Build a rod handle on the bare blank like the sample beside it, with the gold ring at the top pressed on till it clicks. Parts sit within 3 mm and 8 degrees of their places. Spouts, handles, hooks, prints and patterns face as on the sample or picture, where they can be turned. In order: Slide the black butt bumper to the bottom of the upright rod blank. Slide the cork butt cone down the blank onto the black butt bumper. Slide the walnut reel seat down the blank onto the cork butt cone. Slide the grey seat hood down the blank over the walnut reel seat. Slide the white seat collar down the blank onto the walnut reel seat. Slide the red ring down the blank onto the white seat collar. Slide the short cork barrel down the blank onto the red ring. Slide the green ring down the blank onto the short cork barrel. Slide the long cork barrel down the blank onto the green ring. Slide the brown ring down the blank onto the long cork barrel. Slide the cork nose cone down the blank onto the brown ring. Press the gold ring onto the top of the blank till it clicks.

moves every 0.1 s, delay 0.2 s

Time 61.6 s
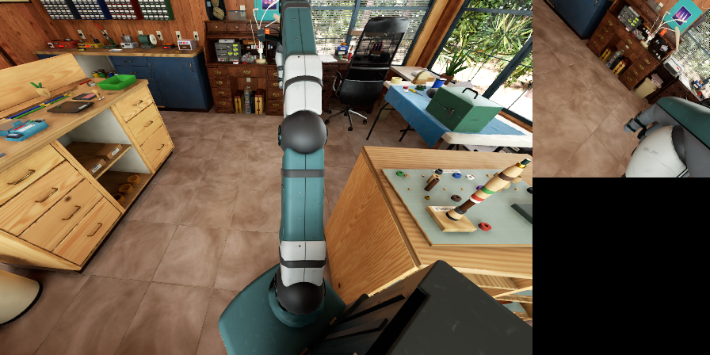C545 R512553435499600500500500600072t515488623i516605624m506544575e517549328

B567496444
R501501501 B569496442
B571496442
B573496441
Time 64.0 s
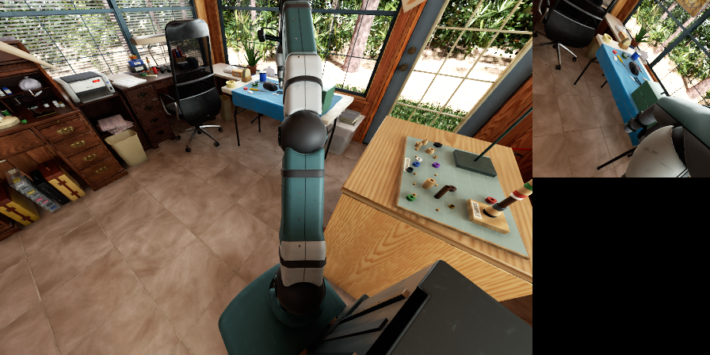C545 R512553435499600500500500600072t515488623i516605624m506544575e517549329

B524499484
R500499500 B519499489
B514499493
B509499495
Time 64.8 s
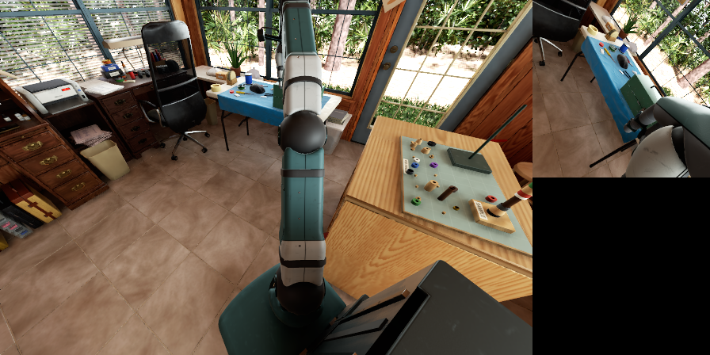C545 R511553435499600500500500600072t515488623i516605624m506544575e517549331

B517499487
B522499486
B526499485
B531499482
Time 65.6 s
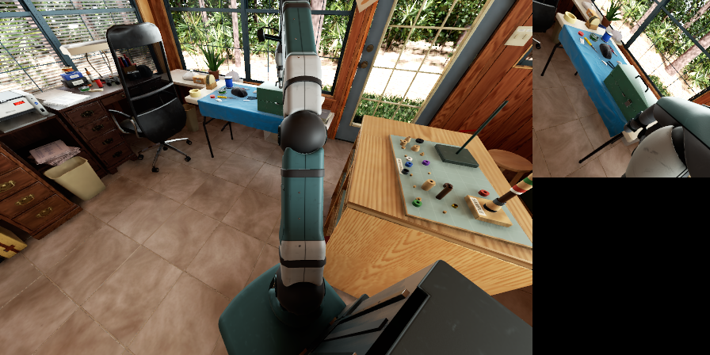C545 R511553435499600500500500600072t515488623i516605624m506544575e517549330

B551499464
B554499460
B558499457
B562499453
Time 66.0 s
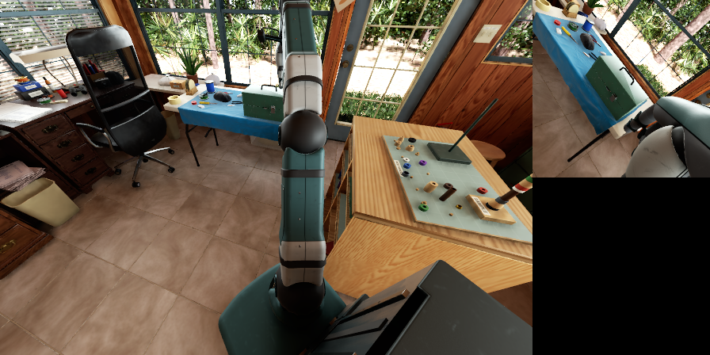C545 R512553435499600500500500600072t515488623i516605624m506544575e517548328

R500500501 B564498449
B566498445
B568497444
B570497442
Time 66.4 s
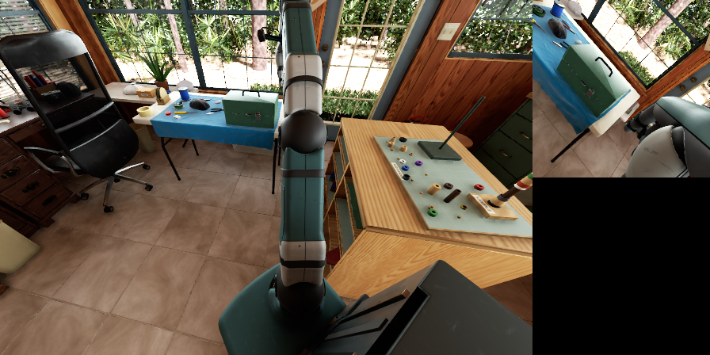C545 R512553435499600500500500600072t515488623i516605624m506544575e518549328

B572497441
B573497441
B573496439
B574496438
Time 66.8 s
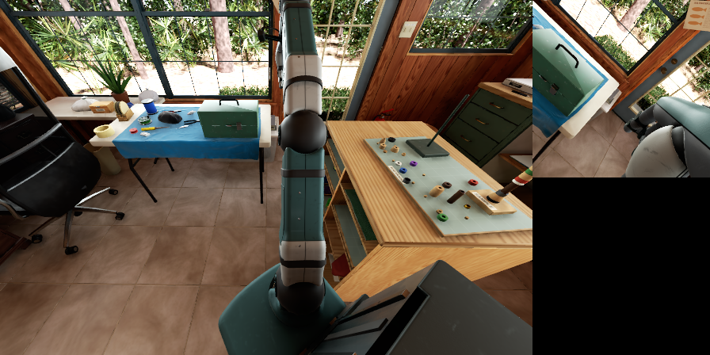C545 R512553435499600500500500600072t515488623i516605624m506544575e518549328

B574496439
B574496440
R501500500 B573496440
B572496442
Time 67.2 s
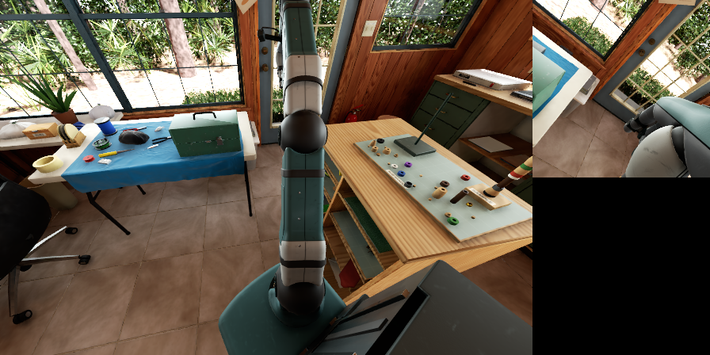C545 R512553435499600500500500600072t515488623i516605624m506544575e518549327

B570496443
B568496444
B567496446
B565496449
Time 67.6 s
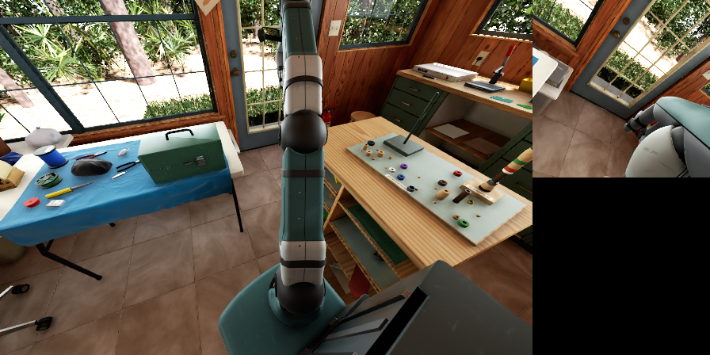C545 R512553435499600500500500600072t515488623i516605624m506544575e518549328

B562497451
B558497453
B555497455
B553497458
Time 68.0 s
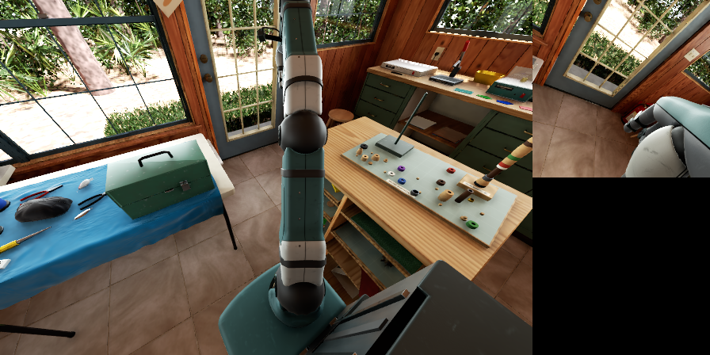C545 R512553435499600500500500600072t515488623i516605624m506544575e518549328

B549498463
R500500500 B544498466
B540498469
B536498473
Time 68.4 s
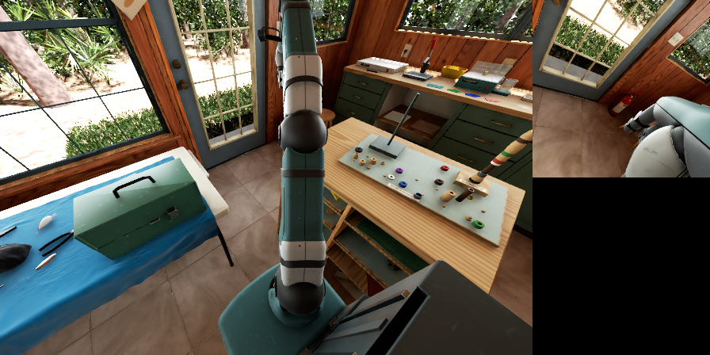C545 R512553435499600500500500600072t515488623i516605624m506544575e517549329

B531499478
R500499499 B527499482
R499499499 B522499486
R499500500 B517499490
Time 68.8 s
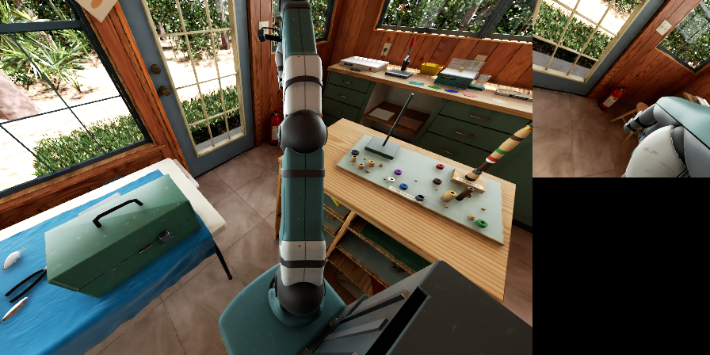C545 R512553435499600500500500600072t515488623i516605624m506544575e517549330

B512499493
B507499495
B502499497
B500499492
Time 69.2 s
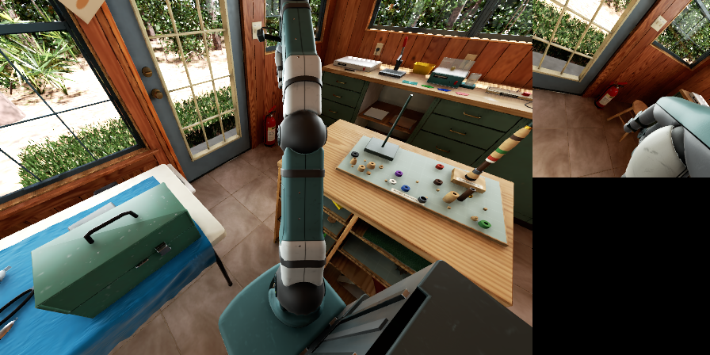C545 R511553435499600500500500600072t515488623i516605624m506544575e517549331

B500499481
R501500501 B500499468
B500499459
R501500499 B500499451
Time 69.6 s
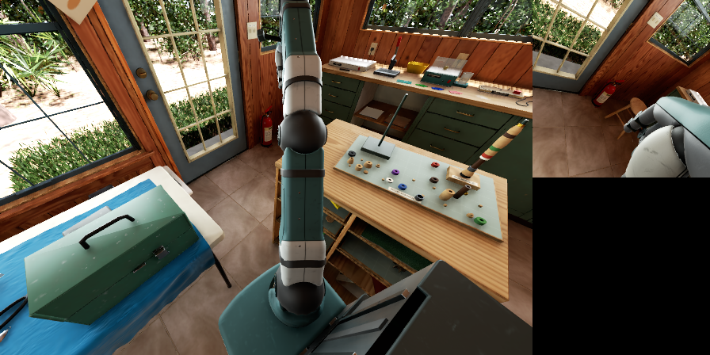C545 R511553435499600500500500600072t515488623i516605624m506544575e516549331

R501500500 B500499444
B499499436
B499499431
B499499426
